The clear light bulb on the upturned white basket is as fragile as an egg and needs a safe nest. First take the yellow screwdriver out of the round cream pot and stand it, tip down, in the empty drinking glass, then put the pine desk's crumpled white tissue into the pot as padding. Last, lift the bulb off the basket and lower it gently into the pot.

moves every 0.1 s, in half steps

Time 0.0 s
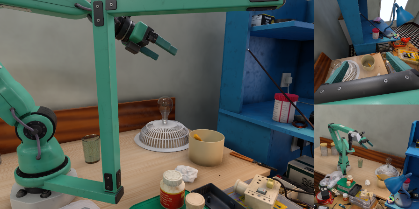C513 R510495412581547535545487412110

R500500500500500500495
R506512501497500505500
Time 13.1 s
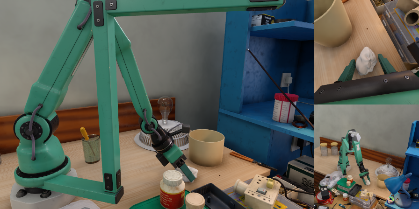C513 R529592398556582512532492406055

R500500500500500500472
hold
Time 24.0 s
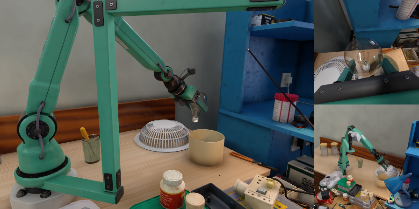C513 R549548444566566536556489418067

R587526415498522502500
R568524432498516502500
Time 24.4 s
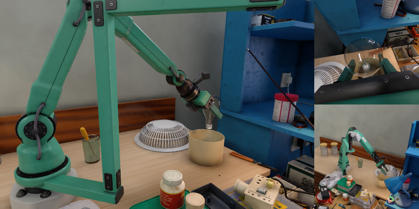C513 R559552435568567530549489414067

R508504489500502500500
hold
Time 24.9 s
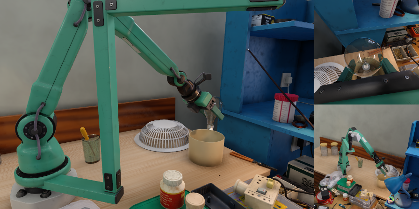C513 R559552434568567529549489413067

R495516497492498513500
R491530495484496525500
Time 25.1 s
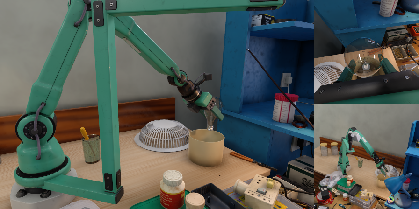C513 R559553433566569529549489414067

R487540492479494534500
R484546490476492540500
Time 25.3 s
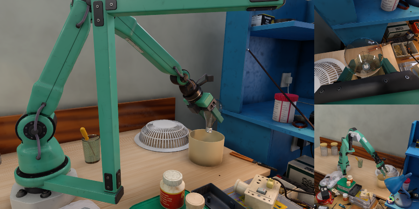C513 R559556433560575526551488415067

R482548489475492545500
R482550489475492547500
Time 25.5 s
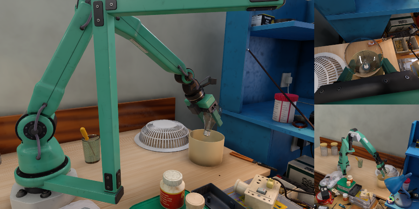C513 R557559432551583522554489417067

R482550489475492547500
R482550491476492549500
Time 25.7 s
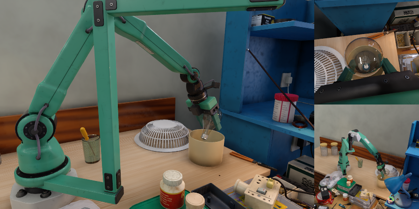C513 R556563431540590517557490419067

R482550491477492546500
R482554491481492542500
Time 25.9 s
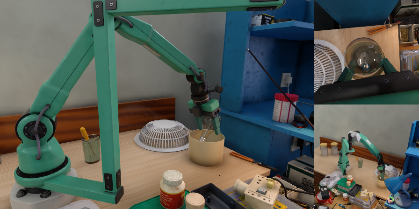C513 R555566431531594513560492420067

R485558492483494535500
R489562494488496526500
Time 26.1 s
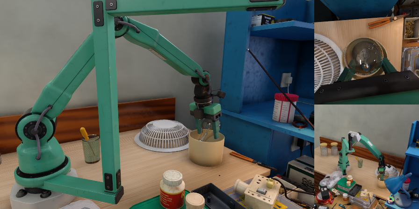C513 R553571430517598507563495422067

R493564495493496517500
R495558497
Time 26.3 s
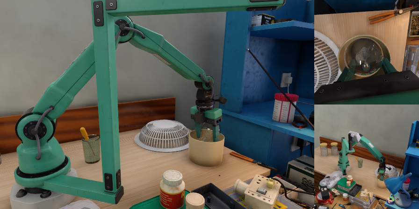C513 R553576430511599505564496423067

R498548498
R500536500
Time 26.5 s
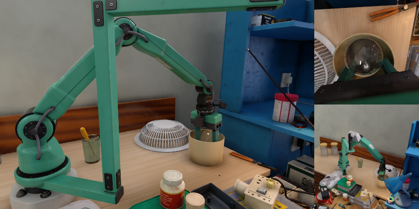C513 R552580429510599504564497423067

R500528500500500500511
R500518500
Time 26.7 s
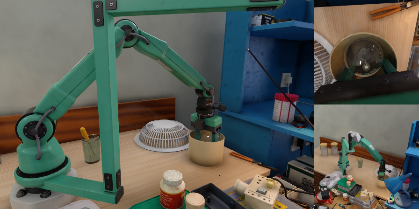C513 R552583429510599504564497423067

hold
hold
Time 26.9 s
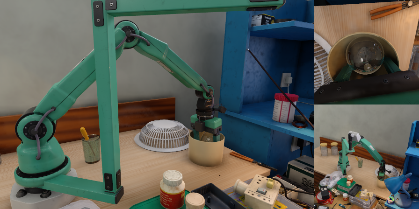C513 R552584429510599504564497423078

hold
hold
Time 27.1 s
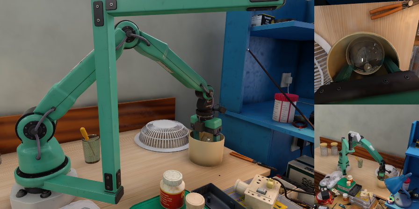C513 R552584429510599504564497423078

R498480500
R496458499
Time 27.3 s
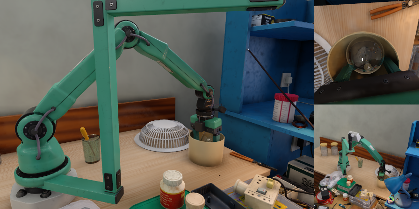C513 R552583429510599504564497423078

R494434499
R491420497
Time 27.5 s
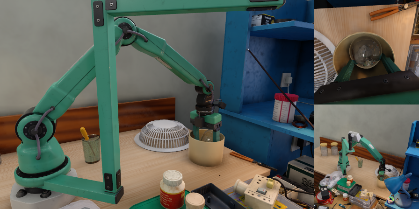C513 R552578429510599504564497423078

R491406497503500495500
R491394495504500487500
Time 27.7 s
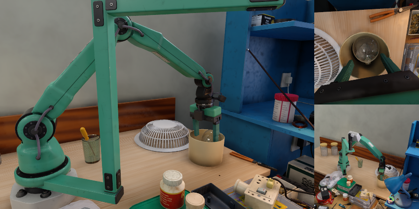C513 R551571429511599505564496423078

R491384495510500476500
R489382496513500467500
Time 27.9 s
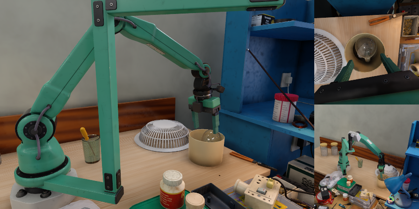C513 R550562429517598507564495423078

R491396495513500467500
R493418497512500474500
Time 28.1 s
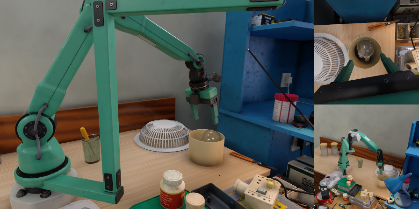C513 R550555428524596510563492423078

R496450499507500483500
hold
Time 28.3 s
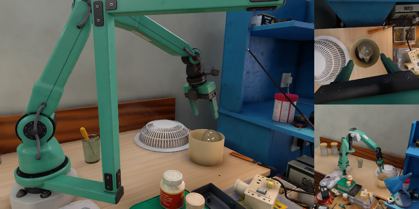C513 R549550428531594513563490423078

hold
R500496500
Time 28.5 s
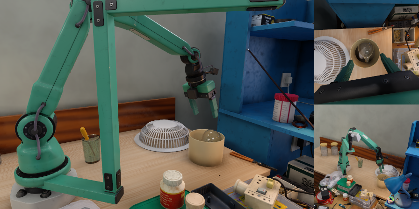C513 R549549428532594513563490423078

hold
hold
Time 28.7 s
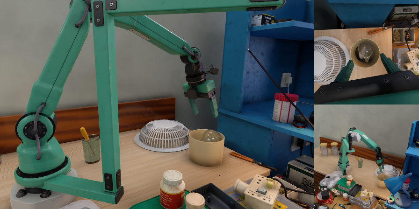C513 R549549428532594513563490423078

hold
hold
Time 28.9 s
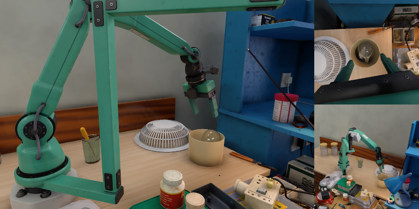C513 R549549428532594513563490423078

hold
hold
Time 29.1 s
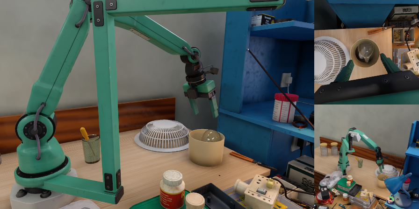C513 R549549428532594513563490423078

done
